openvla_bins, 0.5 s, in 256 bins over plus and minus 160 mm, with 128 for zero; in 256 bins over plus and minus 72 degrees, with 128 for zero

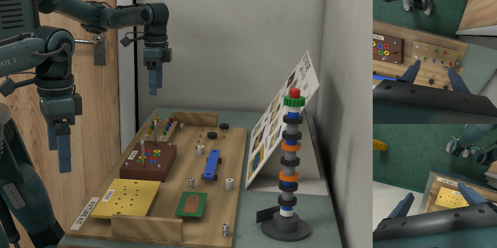R -239 57 1039, -1 95 32, -37 -30 88, 110. L -88 -106 1588, -1 95 31, 15 -31 94, 69. Base. Camera 557, 1 -95 -31

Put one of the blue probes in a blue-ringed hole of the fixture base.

128 128 128 128 128 128 255 162 176 138 128 128 128 37 128 128 128
